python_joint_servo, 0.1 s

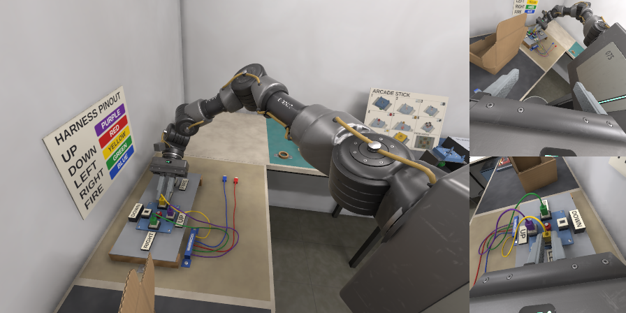R joints 68 97 -106 77 -26 64 -147, 331 -623 899, 43 71 -55, 85 -52 0, 15. L joints 75 46 -42 135 -55 30 -65, 344 78 1181, -23 -87 -44, -95 10 30, 110. Torso joints 727. Base. Camera 390 -134 1418, -42 -69 -60, -89 45 10
right.servo_j([1.191, 1.700, -1.852, 1.344, -0.460, 1.116, -2.570])
right.gripper.move(0.015)
left.servo_j([1.313, 0.805, -0.737, 2.357, -0.966, 0.530, -1.136])
left.gripper.move(0.110)
torso.move(0.727)
base.move(0.000, 0.000, 0.000)

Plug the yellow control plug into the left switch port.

right.servo_j([1.198, 1.700, -1.868, 1.343, -0.437, 1.119, -2.563])
right.gripper.move(0.030)
left.servo_j([1.311, 0.806, -0.738, 2.357, -0.965, 0.529, -1.137])
